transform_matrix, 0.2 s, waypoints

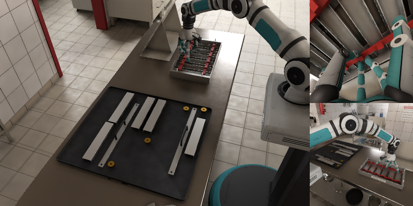R 608 -434 39, -1 4 -100, 100 0 -1, 20, tips 0 -19 147, 102 -33 138, 11 14 146, -11 14 146, -101 -33 138. Base. Camera 278 907 933, 27 -67 -69, -94 -34 -4
matrix: -0.004 1.000 -0.006 0.608 0.999 0.005 0.041 -0.434 0.041 -0.006 -0.999 0.039; gripper: 0.020; thumb: 0.000 -0.019 0.147; index: 0.102 -0.033 0.138; middle: 0.011 0.014 0.146; ring: -0.011 0.014 0.146; little: -0.101 -0.033 0.138
base: 0.000 0.000 0.000

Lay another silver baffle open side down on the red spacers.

matrix: -0.004 1.000 -0.006 0.607 0.999 0.004 0.041 -0.434 0.041 -0.006 -0.999 0.059; gripper: 0.033; thumb: 0.000 -0.026 0.147; index: 0.109 -0.035 0.132; middle: 0.015 0.021 0.147; ring: -0.016 0.021 0.147; little: -0.109 -0.035 0.132
